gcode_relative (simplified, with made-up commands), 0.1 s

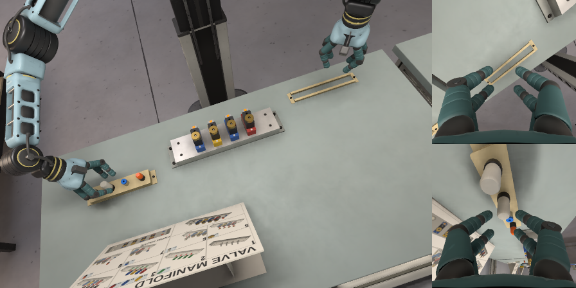R 494 -452 81, 12 42 -90, -96 27 0, 36, tips 18 -26 131, 19 26 131, -19 26 131, -19 -26 131. L 414 299 173, 1 0 -100, -67 -74 -1, 35, tips 18 26 131, 19 -26 131, -19 -26 131, -19 26 131. Base. Camera 834 -110 763, -45 1 -89, 29 95 -14

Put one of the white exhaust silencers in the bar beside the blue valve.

T1 G91 G1 X-0.3 Y0.5 Z0.1 A0.0 B0.0 C0.0 S32.5
T1 M100 (thumb) 0.0 4.1 0.0
T1 M100 (index) 0.0 -2.6 0.0
T1 M100 (middle) 0.0 -3.6 0.0
T1 M100 (ring) 0.0 2.7 -0.8
T2 G91 G1 X0.0 Y0.0 Z0.0 A0.0 B0.0 C0.0 S35.5
